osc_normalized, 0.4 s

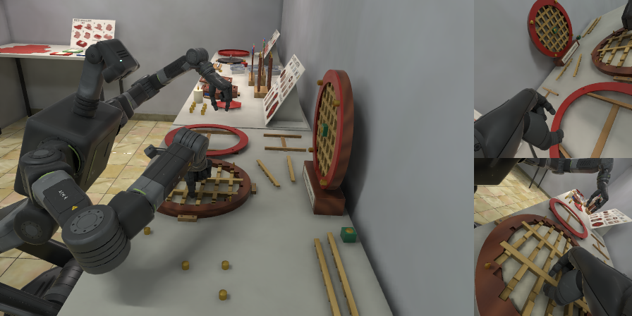R 455 -86 26, 3 6 -100, -4 100 5, 9, tips 16 29 124, 16 60 126, 7 45 64, -10 43 57, -22 40 53. L 502 378 135, 11 -8 -99, -86 48 -13, 20, tips 15 -22 125, 15 -70 126, 6 -44 74, -10 -40 66, -21 -39 60. Base. Camera 593 -975 547, -1 91 -42, 100 3 4

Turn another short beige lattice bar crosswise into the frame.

[-0.019, -0.119, 0.317, 0.004, 0.000, -0.069, 0.69, -0.004, 0.005, 0.000, 0.000, 0.017, -0.003, 0.000, -0.014, 0.044, 0.001, -0.008, 0.034, -0.002, -0.004, 0.020, 0.427, -0.418, -0.078, 0.016, 0.036, 0.204, 0.76, 0.001, -0.018, 0.000, 0.002, 0.025, -0.004, 0.000, 0.000, -0.006, 0.005, 0.000, -0.006, 0.000, 0.000, 0.000, 0.000, 0.000, 0.000]
